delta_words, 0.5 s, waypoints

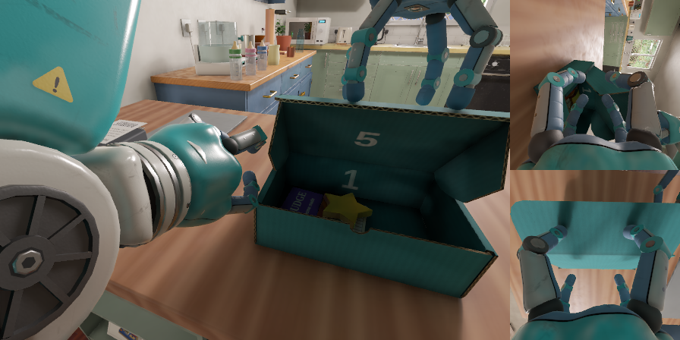R 146 59 251, -6 98 -21, -46 15 87, 100, tips 0 -56 123, 57 0 123, 0 57 123, -56 0 123. L -23 132 238, 34 33 88, -57 -67 47, 39, tips 0 28 123, 27 0 122, 0 -24 122, -24 0 122. Base. Head 20 31. Camera 1104, 0 52 85, 100 0 0

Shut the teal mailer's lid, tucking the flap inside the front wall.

R right 0 tipaway 0 close 1t500500501i500500501m500500500r500500500 L left 33 up 3 away 22 tipnear 2 cw 6 tipleft 4 open 11t500502500i503500501m500493501r493500501 B500500500
